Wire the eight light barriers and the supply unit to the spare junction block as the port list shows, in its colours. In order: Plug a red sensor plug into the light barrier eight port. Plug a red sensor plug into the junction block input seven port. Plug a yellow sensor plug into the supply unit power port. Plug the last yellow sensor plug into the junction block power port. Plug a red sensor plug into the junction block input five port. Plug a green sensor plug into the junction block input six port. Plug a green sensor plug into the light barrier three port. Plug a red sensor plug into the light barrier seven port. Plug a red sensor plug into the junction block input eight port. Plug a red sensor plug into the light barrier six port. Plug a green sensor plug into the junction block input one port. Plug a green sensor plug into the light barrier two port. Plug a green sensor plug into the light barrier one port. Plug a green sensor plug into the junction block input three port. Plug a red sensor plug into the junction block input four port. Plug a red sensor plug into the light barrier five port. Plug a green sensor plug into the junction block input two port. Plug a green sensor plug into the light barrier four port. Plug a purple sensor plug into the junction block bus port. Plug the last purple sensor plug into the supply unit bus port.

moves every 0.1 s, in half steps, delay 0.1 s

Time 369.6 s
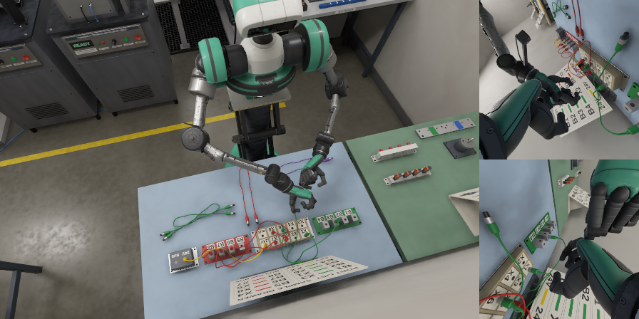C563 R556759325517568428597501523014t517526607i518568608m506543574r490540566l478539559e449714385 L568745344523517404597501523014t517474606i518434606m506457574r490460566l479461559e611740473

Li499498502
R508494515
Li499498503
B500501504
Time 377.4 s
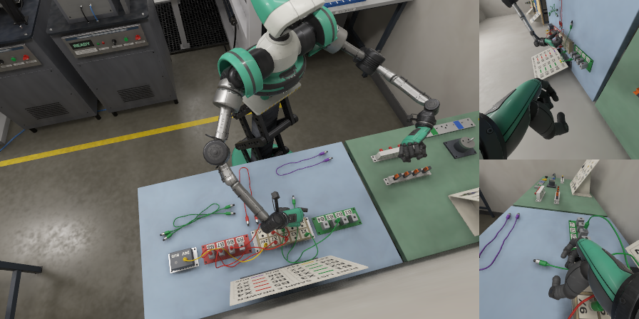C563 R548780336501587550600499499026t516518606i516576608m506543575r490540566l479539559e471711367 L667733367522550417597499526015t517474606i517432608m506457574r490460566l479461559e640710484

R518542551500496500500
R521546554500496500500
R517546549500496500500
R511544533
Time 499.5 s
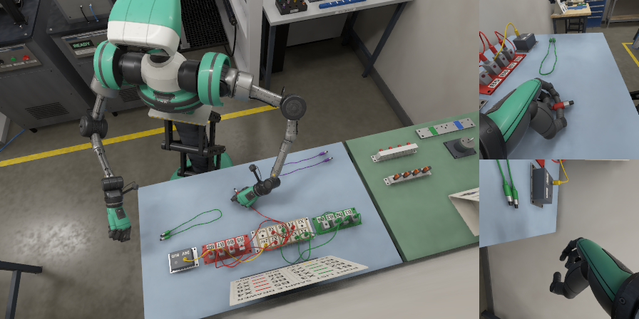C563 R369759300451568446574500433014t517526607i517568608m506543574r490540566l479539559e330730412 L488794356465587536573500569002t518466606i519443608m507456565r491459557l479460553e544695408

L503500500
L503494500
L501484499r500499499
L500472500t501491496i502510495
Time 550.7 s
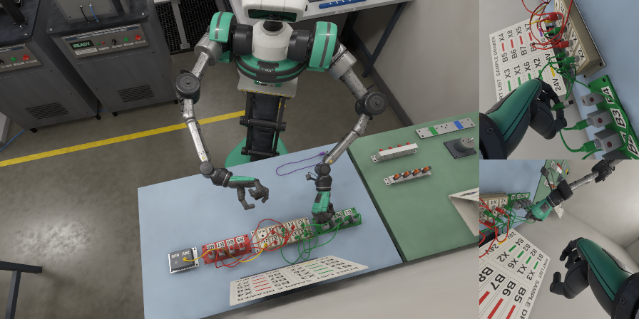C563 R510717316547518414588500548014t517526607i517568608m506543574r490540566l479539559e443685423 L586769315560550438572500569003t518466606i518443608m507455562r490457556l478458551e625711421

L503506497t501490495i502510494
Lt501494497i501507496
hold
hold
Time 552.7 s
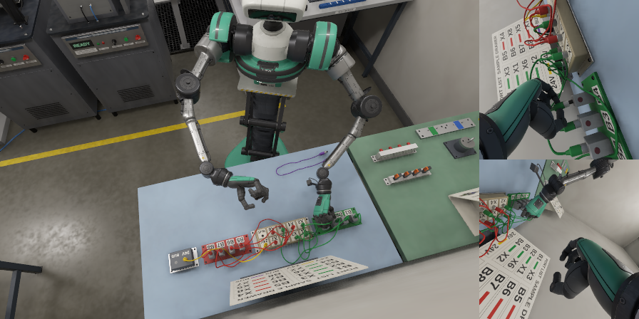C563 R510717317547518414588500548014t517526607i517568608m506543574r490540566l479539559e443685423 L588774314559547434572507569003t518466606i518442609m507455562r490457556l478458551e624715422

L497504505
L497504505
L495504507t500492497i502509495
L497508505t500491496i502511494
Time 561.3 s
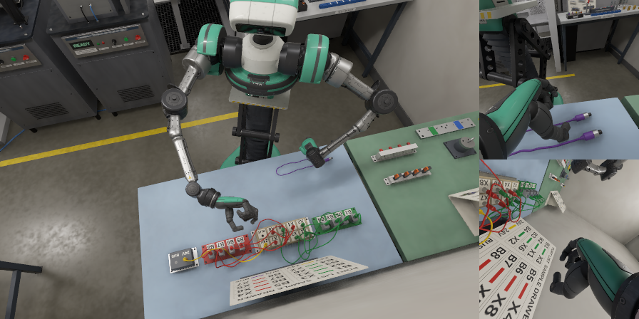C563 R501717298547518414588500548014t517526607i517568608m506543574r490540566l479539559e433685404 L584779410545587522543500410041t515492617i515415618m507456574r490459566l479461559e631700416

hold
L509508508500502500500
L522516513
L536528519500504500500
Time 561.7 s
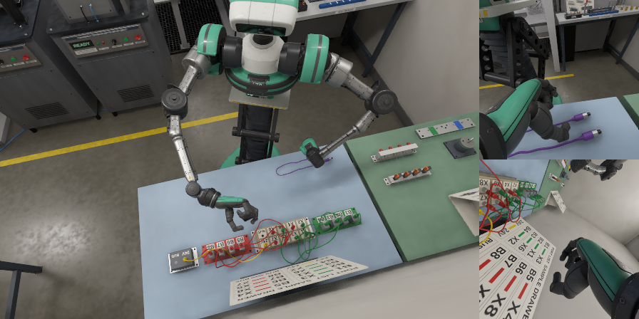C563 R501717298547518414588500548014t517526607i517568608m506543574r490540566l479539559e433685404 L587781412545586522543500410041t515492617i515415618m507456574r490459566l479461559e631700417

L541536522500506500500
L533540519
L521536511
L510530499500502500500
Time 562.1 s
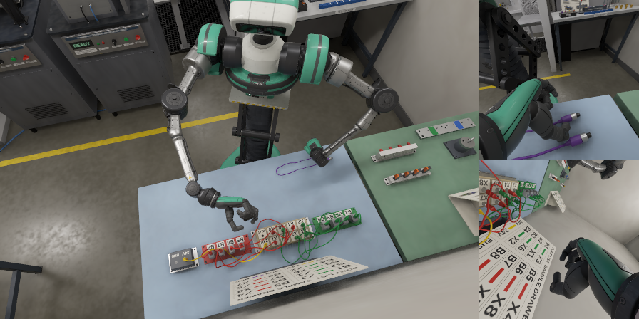C563 R501717298547518414588501548014t517526607i517568608m506543574r490540566l479539559e433685404 L593789415546586521540500409041t515492617i515415618m507456574r490459566l479461559e632701419

L508522488
L510512475
L513504470
L516500467
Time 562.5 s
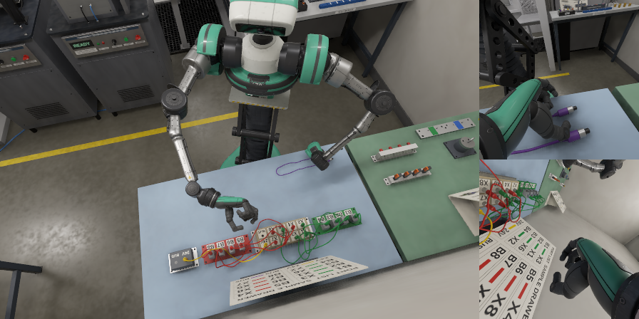C563 R500716298548518414588500548014t517526607i517568608m506543574r490540566l479539559e433685404 L595791412546586521540501408041t517490617i515410618m507456574r490459566l479461559e631702418

L515496465t497503500
L509484474i501512500
L499472490t498499497i500508497
L486468499t501491490i501509490
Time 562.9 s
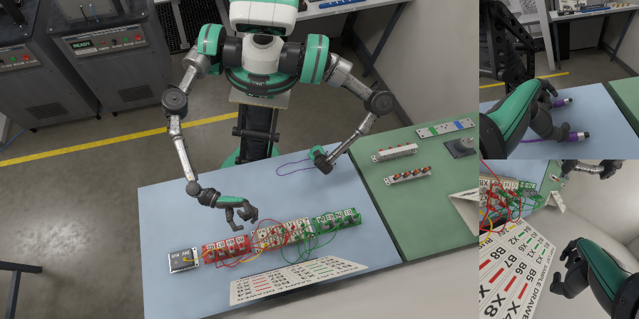C563 R501717298547518414588500548014t517526607i517568608m506543574r490540566l479539559e433685404 L597788407546586520540501408040t514491616i515417617m507456574r490459566l479461559e631701417

L479472500t502488490i501510491
L474478501t502489493i501509494
L473482500t501495499i500501500
L475482499t501495498i501505498m500500499r500500498l500500499
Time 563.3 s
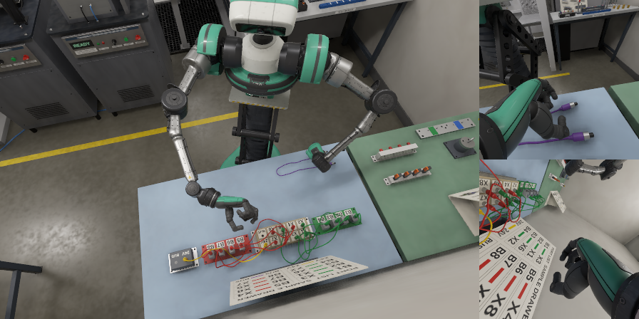C563 R501716298547518414588501548014t517526607i517568608m506543574r490540566l479539559e433685404 L592784407546586520539500408022t516479607i517428608m507456574r490459566l479461559e631701417

L476482497t500502500i500503500m499500500r500501500l500500501
L480486499t500499500l500500501
L486490499t500499500m500500501r500500501l500500501
L493494498t500494498i501506498m500500499r500499499l500500499
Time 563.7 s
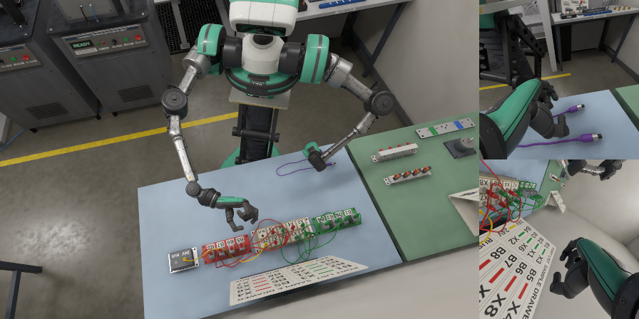C563 R501717298547518414588500548014t517526607i517568608m506543574r490540566l479539559e433685404 L588781407546586520539500408019t516477607i517430608m506457574r490460566l479461560e630701415

Lt501488496i502512495m500500497r500500497l501500497
L500500500t500500501i500499500m500500501r499500500l501500500
Lm500500502r500500501l500500501
L501500501t500506502
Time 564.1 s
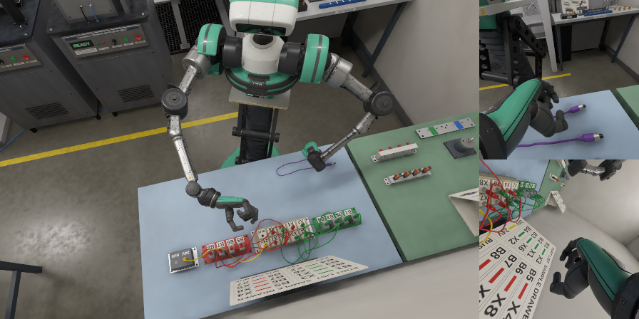C563 R501717298547518414588500548014t517526607i517568608m506543574r490540566l479539559e433685404 L588780406546586520539500408013t517473606i517433607m506457574r490460566l479461559e630702415

L507506505
L515514508
L528524513500498500500
L535534515
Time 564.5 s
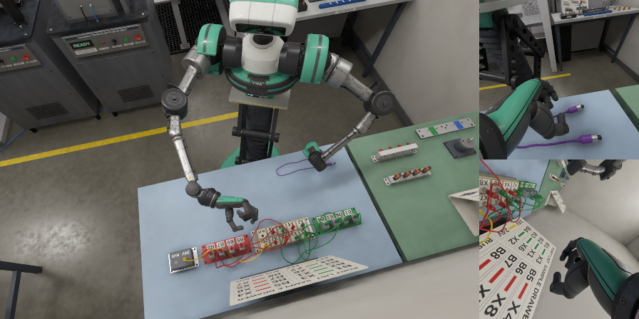C563 R501717298547518414588500548014t517526607i517568608m506543574r490540566l479539559e433685404 L590783408546586521540500408017t517475606i517431607m506457574r490460566l478461560e631701417

L533538516
L526536514
L516532509
L508530503
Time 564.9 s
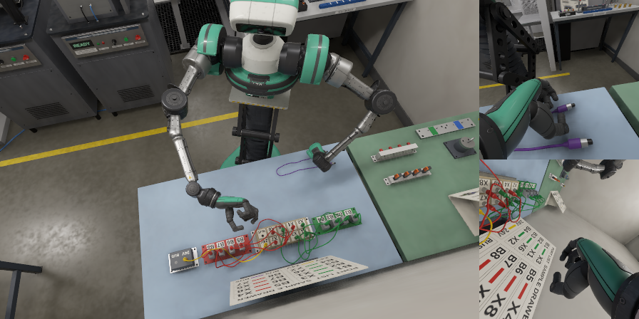C563 R501717298547518414588501548014t517526607i517568608m506543574r490540566l479539559e433685404 L596791411546586521541501409017t517475606i517431607m506457574r490460566l478461560e631702418

L500522500
L500514500
L500506500
hold
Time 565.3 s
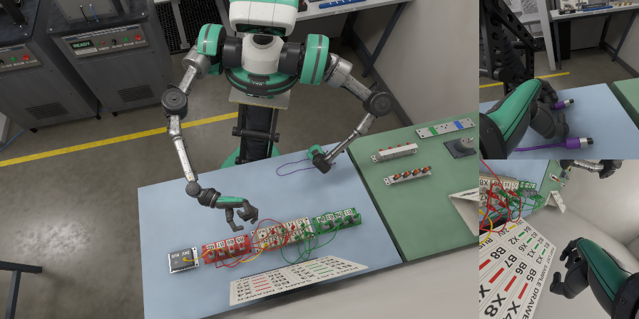C563 R501717298547518414588500548014t517526607i517568608m506543574r490540566l479539559e433685404 L596794410546586521540500409017t517475606i517431607m506457574r490460566l478461560e630704418

Lt500498500i500502500
Lt500495500i500504500
hold
Li501504501
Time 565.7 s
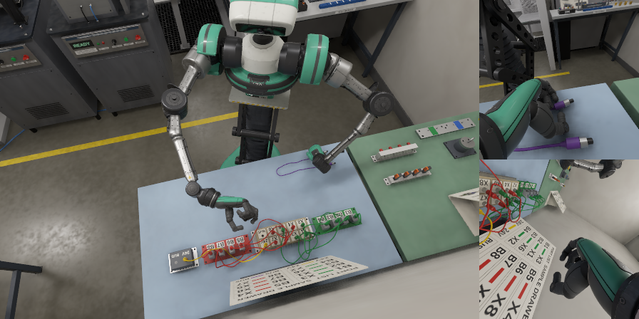C563 R501717298547518414588500548014t517526607i517568608m506543574r490540566l479539559e433685404 L596794410546586521540500409012t518472606i517434607m506457574r490460566l478461560e630704418

Li500504501
Lt499498501i500504501
Li500505500
Lt500497500i501505500
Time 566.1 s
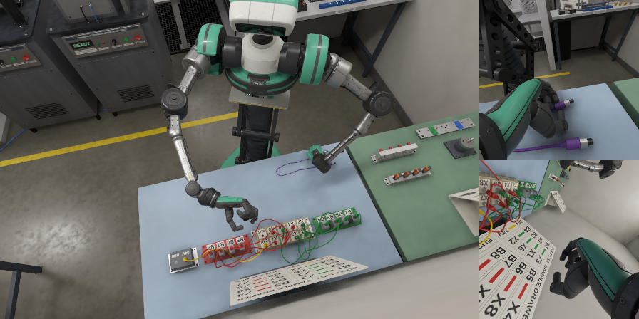C563 R501717298547518414588500548014t517526607i517568608m506543574r490540566l479539559e433685404 L596794411546586521540501409008t518470606i518438608m506457574r490460566l478461560e630704418

Lt500497500i501505500
Lt499497500i500505500
Lt500499499i500502499
Lt500494497i501506497m500500498r500500498l501500498
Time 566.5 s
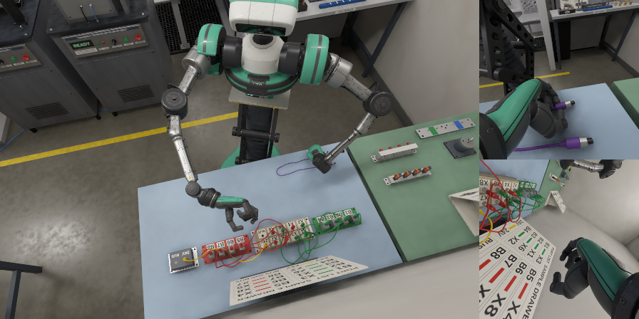C563 R501717298547518414588500548014t517526607i517568608m506543574r490540566l479539559e433685404 L596794411546586521540500409004t518468607i518442608m506457574r490460566l478461560e630704418

Lt501489494i502510494m500500497r500500497
L500502500t501488494i502511494m500500497l501500497
Lt501488495i502512494m500500497r500500497
Lm500500497r500500497l501500497
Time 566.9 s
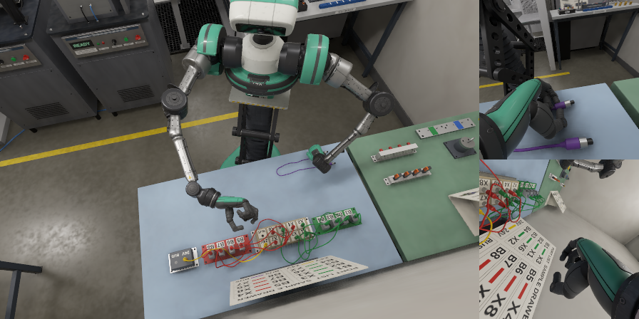C563 R501717298547518414588500548014t517526607i517568608m506543574r490540566l479539559e433685404 L596794411546586521540501409002t518466605i519442607m506457571r490460563l479461557e630704418

Lm500500497r500500497
Lt501488494m500500497r500500497l500500498
Lm500500497r500500497l500500498
hold
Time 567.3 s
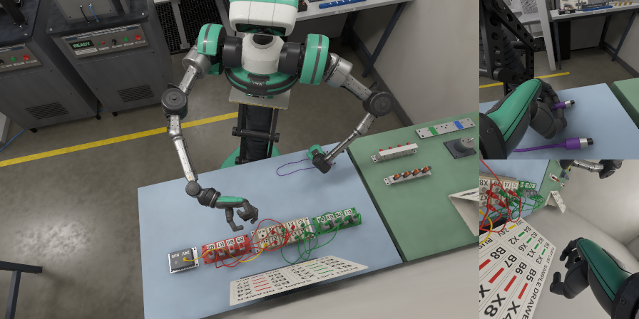C563 R501717298547518414588500548014t517526607i517568608m506543574r490540566l479539559e433685404 L596794411546586521540501409002t518466606i519442607m506456567r490460559l479461554e630704418

Lm500500497r500499498l500499498
hold
L500500500
L500498500m500499499r499499499l500499499
L500492500
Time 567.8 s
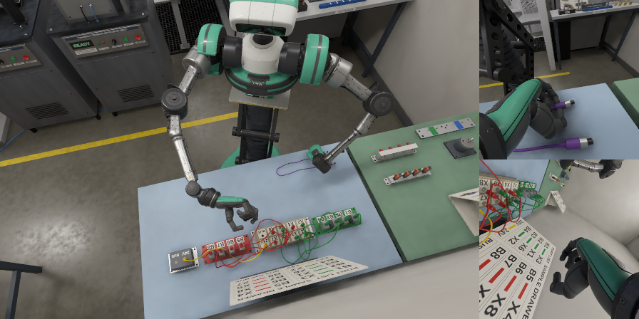C563 R501717298547518414588500548014t517526607i517568608m506543574r490540566l479539559e433685404 L596794411546586521540501409002t518466606i519442607m506456564r490459557l479459552e630704418

L500482500t501490495i502511494m500499499r499499499l500499499
L500472500t500494498i501507497m500499499r500499499l500499499
L500460500t500496498i501506497
L500450500r500498499
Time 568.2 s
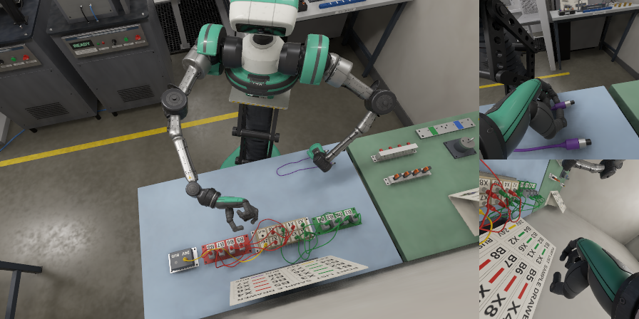C563 R501717298547518414588500548014t517526607i517568608m506543574r490540566l479539559e433685404 L596789411546586520540500408003t518466606i518442608m506455563r490458556l478458551e632701419

L500456500
L500468500t500495497i501507496
L500484500t500496498i501507497
hold
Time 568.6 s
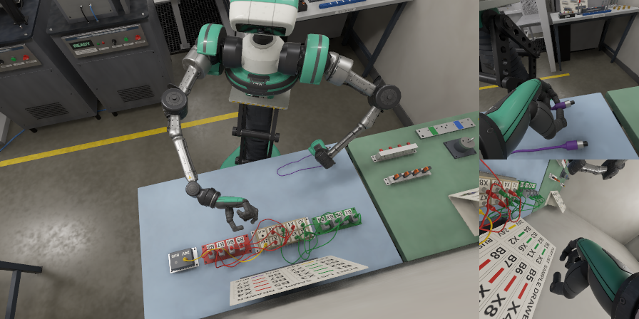C563 R501717298547518414588501548014t517526607i517568608m506543574r490540566l479539559e433685404 L596782411546586520540500408003t518466606i518442608m506455562r490457555l478458550e634697420

hold
R491506502500502500500 L495490494498494504500
R483516505500504500500 L488478487495488510500
R467530508500508500500 L476460470489478515500
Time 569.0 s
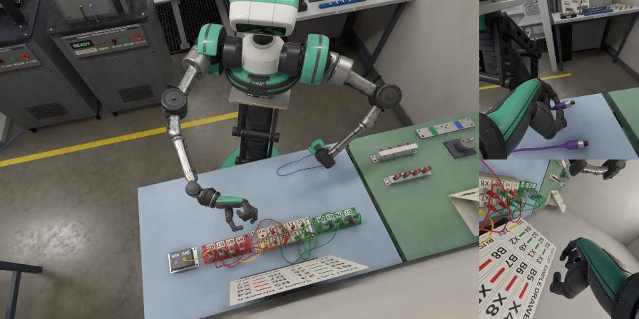C563 R499718298546518413588501547014t517526607i517568608m506543574r490540566l479539559e431686405 L595780409542588521544500410003t518466606i518442608m506455562r490457555l478458550e635696421

R453542513500512500500 L461450454485468522500
R435558518501516499500 L445444436481460527500t500495498i501507496
R427568520500518497500 L435448424479456530500t501493497i502509495
R424574520499518499500 L428454414473452530500t501492496i502510494
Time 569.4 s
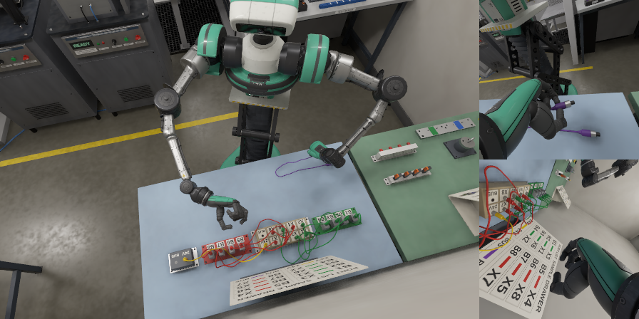C563 R487729301537518409593500538014t517526607i517568608m506543574r490540566l479539559e422692411 L584769397521596517566499425003t518466606i518442608m506455562r490457555l478458550e637690423

R422572518500518500500 L426464408469450528500t501491496i502511494
R432564517500516500500 L423470408466452525500t501489495i502512493
R444552515500514500500 L422476406465452524500t501488494i503512492
R461536511500510500500 L420482405462452521500
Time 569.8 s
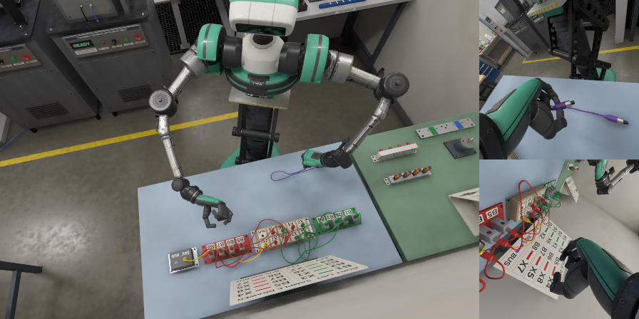C563 R472743305526517405596500527014t517526607i517568608m506543574r490540566l479539559e416700418 L567763377501600498588499452003t518466606i518443608m506455562r490457555l478458550e637689423

R476524506500506500500 L420486405459452518500e495504488
R489510502 L420488405458452513500e490508480
R496504501500502500500 L420490405458452510500e485516471
L423496411459454508500
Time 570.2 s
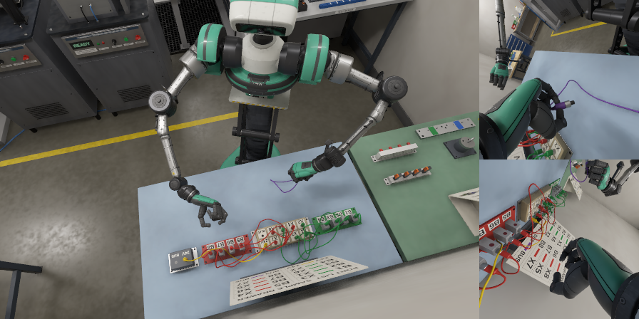C563 R469746306524517404597500524014t517526607i517568608m506543574r490540566l479539559e414702419 L551761356498596471599498485003t518466606i519443607m506455562r490457555l478458550e634691418

L427498415460458503500
L428500420462460502500
L428502420462460499500
L429508418462460494500
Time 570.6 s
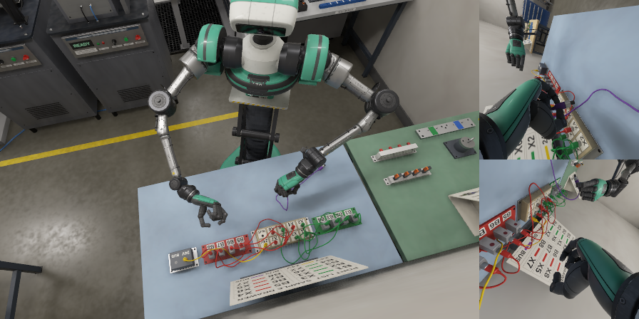C563 R469746306523517404597500523014t517526607i517568608m506543574r490540566l479539559e414702419 L537761338509585448599498515003t518466606i519443607m506455562r490457555l478458550e626701409

L429512408459456491500
L427520404460452488500
L429530403458450484500
L436540410461452481500
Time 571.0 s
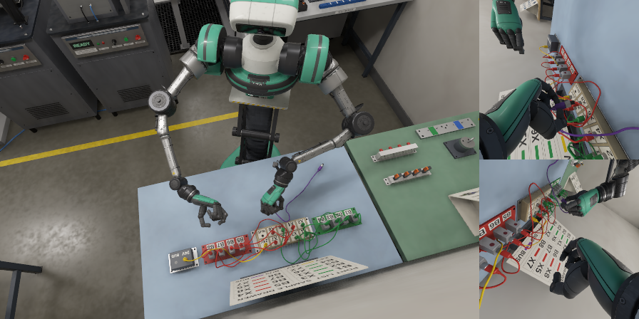C563 R469746306523517404597500523014t517526607i517568608m506543574r490540566l479539559e414702419 L525764317536568435588498547003t518466606i519443607m506455562r490457555l478458550e603719398

L449546425466458480500
L462544443471468483500
L477532462478478487500
L487522479486486491500
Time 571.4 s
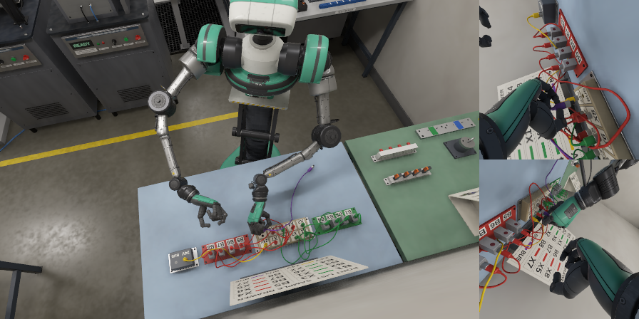C563 R469746306523517404597499523014t517526607i517568608m506543574r490540566l479539559e414702419 L518772304559550436574499567003t518466606i519443607m506455562r490457555l478458550e577727395

L495510491
Lt501489495i502511494
Lt501493497i502508496
Lt501496498i501505497
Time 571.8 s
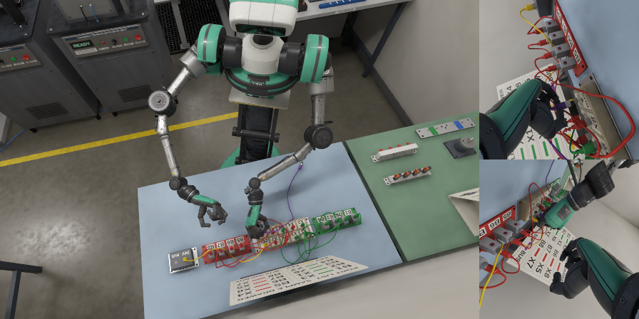C563 R469746306523517404597500523014t517526607i517568608m506543574r490540566l479539559e414702419 L517773303561547437572500569003t518466606i518443608m506455562r490457555l478458550e574728395

hold
hold
hold
L501506501499500501500
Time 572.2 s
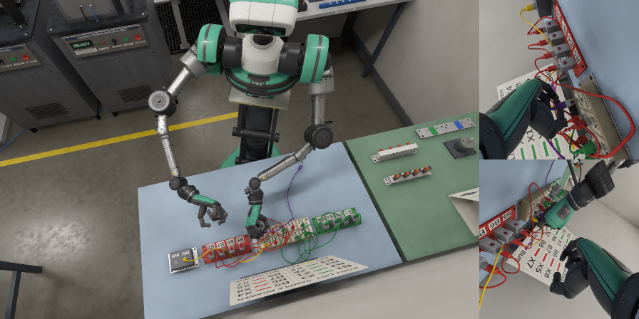C563 R469746306523517404597499523014t517526607i517568608m506543574r490540566l479539559e414702419 L517773303561547436572500569003t519466606i518442607m506455562r490457555l478458550e574728395

L504514502496500504500
L504518502497500505500
L504516502496500504500
L501512501497500503500
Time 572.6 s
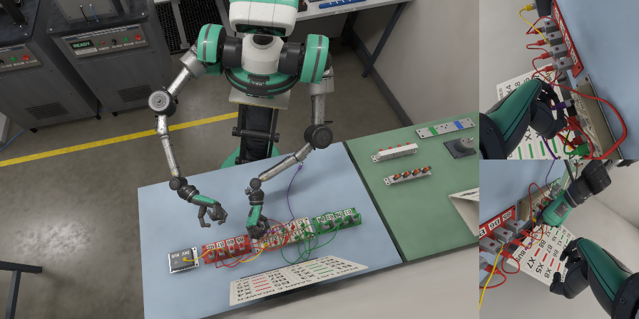C563 R469746306523517404597499524014t517526607i517568608m506543574r490540566l479539559e414702419 L518776303560547435572504569003t519466606i518442607m506455562r490457555l478458550e574729396

L500510503
L500510500
L501510501
L503512500t500495498i501507497
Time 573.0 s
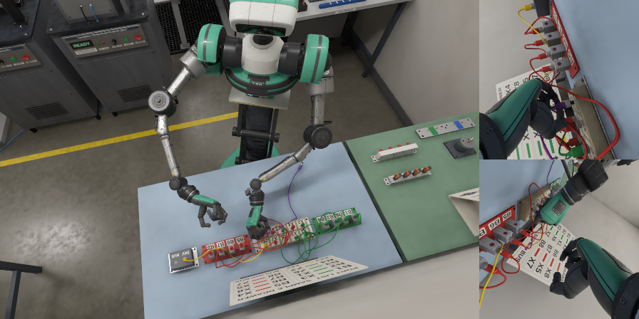C563 R469746306523517404597499524014t517526607i517568608m506543574r490540566l479539559e414702419 L518778303560547435572504569003t518466606i518442607m506455562r490457555l478458550e573729397

L503514500t500494497i501508496
Lt501491496i502510496
Lt501490496i502511495
Lt502489495i503512494
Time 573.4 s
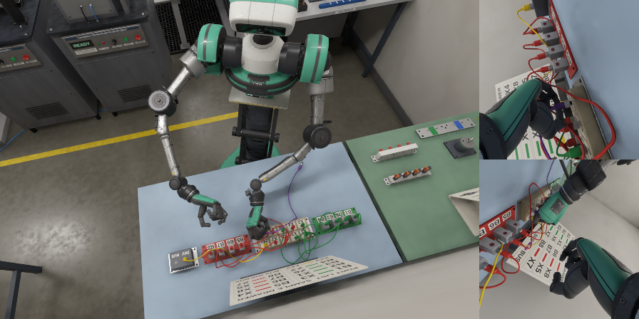C563 R469746306523517404597499523014t517526607i517568608m506543574r490540566l479539559e414702419 L518779303560547435572505569003t517466606i518442608m506455562r490457555l478458550e573730397

Lt502487494i503513493
hold
Li498514492
hold
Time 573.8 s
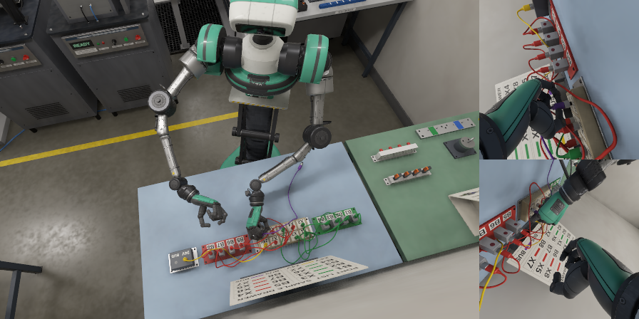C563 R469746306523517404597499523014t517526607i517568608m506543574r490540566l479539559e414702419 L518779303560547435572505569002t516465605i521442608m506455562r490457555l478458550e573730397

hold
hold
L503500500499500501500
L504498502497500503500t504482490i504519488r500500501l500500501
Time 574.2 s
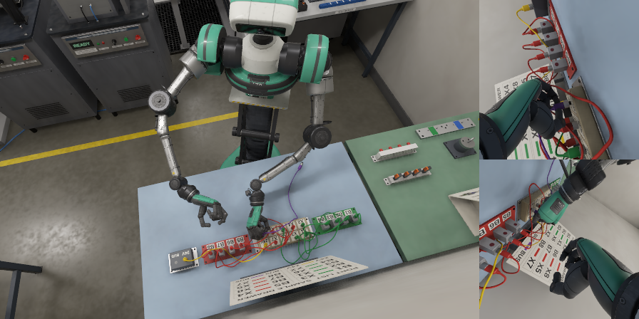C563 R469746306523517404597499524014t517526607i517568608m506543574r490540566l479539559e414702419 L518779303559547435572505569002t516465605i518442608m506455562r490457555l478458550e573730397

L504498502496500504500t504480488i505521486
L503500500496500504500t504481489i504520487
L501504501t503485492i503516490r500500499l500500499
L503510503t502490495i502512494m500500499
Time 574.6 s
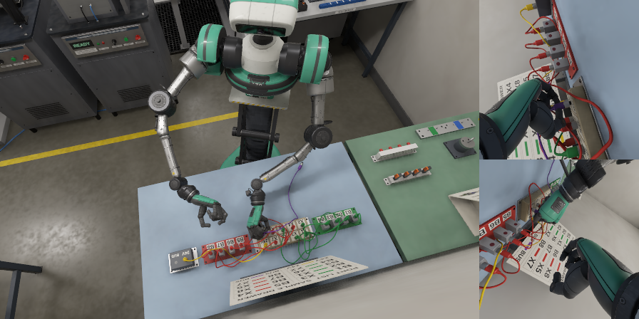C563 R469746306523517404597500524014t517526607i517568608m506543574r490540566l479539559e414702419 L518779303558547433572509569002t516465605i519442608m506455562r490457556l478458551e574730397

L503516503t503488495i502513493
L503522503t503486493i503515491
L504528502t504484492i504517490m500500501
L504534502t504482490i504519488
